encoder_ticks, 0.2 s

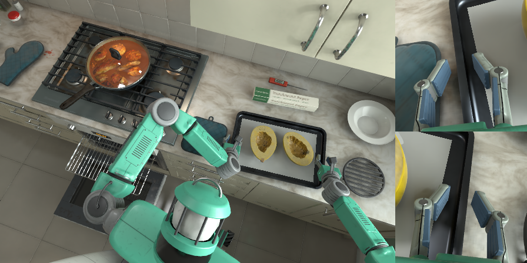R joints 98 51 56 96 28 23 78, 683 -322 936, 78 25 -57, 31 -95 0, 32. L joints 98 8 60 106 41 90 128, 556 71 934, 78 24 -58, 30 -95 0, 32. Torso joints 348. Base. Camera 97 -21 2067, 33 20 -92, 53 -85 0
3168,2628,2688,3141,2365,2305,2935,32,3158,2137,2725,3255,2510,3069,3504,32,348,0,0,2048

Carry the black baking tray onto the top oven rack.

3159,2630,2694,3140,2356,2304,2938,32,3154,2137,2722,3254,2505,3068,3506,32,348,0,0,2048
